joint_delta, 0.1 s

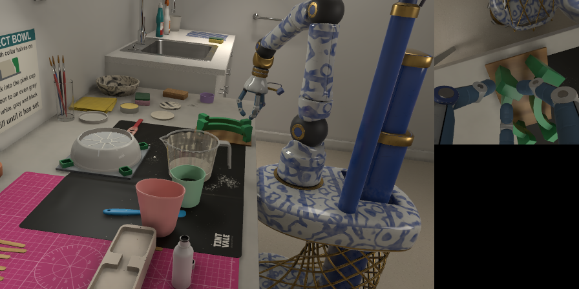R joints 46 0 -17 125 9 57 -112, 232 -262 90, 10 10 -99, 71 70 14, 32, tips 0 -25 145, 20 12 145, -20 12 145. Torso joints 379. Base. Camera 294 1059 549, 3 -91 -41, -99 -8 10

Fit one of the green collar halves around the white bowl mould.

R498513501517508470495508t500496502i505502502m495502502 B500500500
